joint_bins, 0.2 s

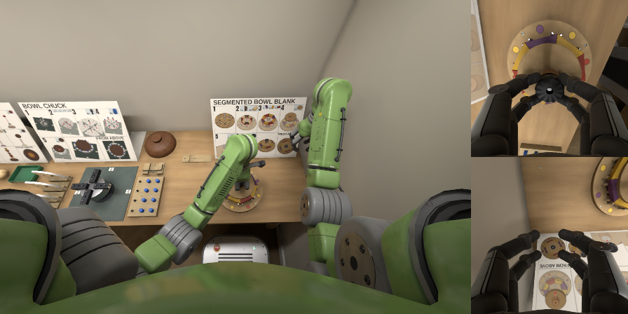R joints 9 -17 85 49 108 161 9, 483 -265 212, -1 0 -100, 0 100 0, 27, tips 18 -22 147, 18 21 147, -18 21 147, -18 -21 146. L joints -37 -16 48 85 111 158 157, 372 -18 114, 0 0 -100, -99 -16 0, 24, tips 19 20 146, 18 -20 146, -18 -18 146, -18 19 146. Torso joints 761. Base. Head 0 60. Camera 99 0 791, 49 0 -87, 0 -100 0

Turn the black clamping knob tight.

128 128 128 128 128 128 128 55 128 128 128 128 128 128 128 128 128 128 128 128 128 125 133 124 132 124 104 18 128 128 129 128 128 128 128 128 129 128 128 128 128 128 128 128 128 128
